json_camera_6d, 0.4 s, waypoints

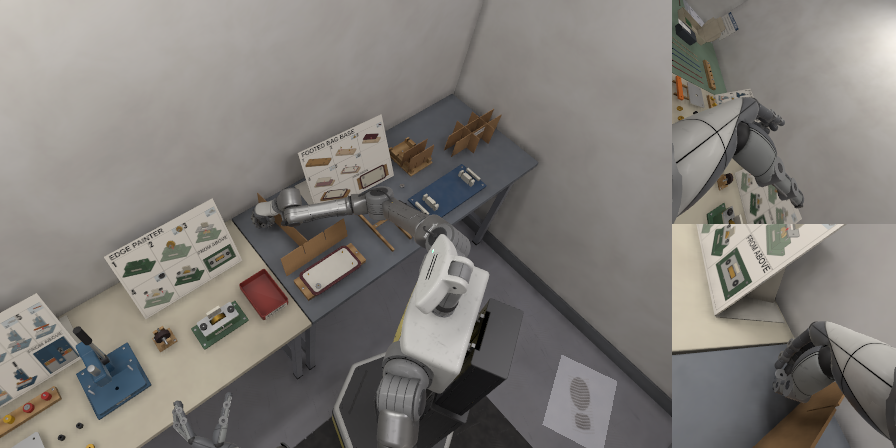R -299 4 1995, -9 51 85, -98 -18 0, 14, tips 16 35 134, 26 66 135, 7 65 135, -11 45 61. L -326 439 1188, -18 -91 37, 98 -14 12, 104, tips 9 10 133, 25 -112 135, 7 -113 135, -11 -113 131. Base. Camera 1735, 4 -54 -84
{"right": {"position": [-0.299, 0.004, 1.995], "rotation": [-0.153, 0.840, -0.521, -0.984, -0.178, 0.002], "gripper": 0.014, "thumb": [0.016, 0.035, 0.134], "index": [0.026, 0.066, 0.135], "middle": [0.007, 0.065, 0.135], "ring": [-0.011, 0.045, 0.061]}, "left": {"position": [-0.326, 0.439, 1.188], "rotation": [0.055, -0.388, -0.920, 0.982, -0.144, 0.119], "gripper": 0.104, "thumb": [0.009, 0.010, 0.133], "index": [0.025, -0.112, 0.135], "middle": [0.007, -0.113, 0.135], "ring": [-0.011, -0.113, 0.131]}, "base": [0.000, 0.000, 0.000]}

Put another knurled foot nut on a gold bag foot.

{"right": {"position": [-0.277, 0.020, 1.947], "rotation": [0.347, 0.874, -0.341, -0.903, 0.214, -0.372], "gripper": 0.000, "thumb": [0.017, 0.046, 0.131], "index": [0.025, 0.060, 0.133], "middle": [0.006, 0.060, 0.133], "ring": [-0.011, 0.046, 0.060]}, "left": {"position": [-0.326, 0.438, 1.187], "rotation": [0.056, -0.390, -0.919, 0.982, -0.143, 0.120], "gripper": 0.104, "thumb": [0.009, 0.010, 0.133], "index": [0.025, -0.112, 0.135], "middle": [0.007, -0.113, 0.135], "ring": [-0.011, -0.113, 0.131]}, "base": [0.000, 0.000, 0.000]}
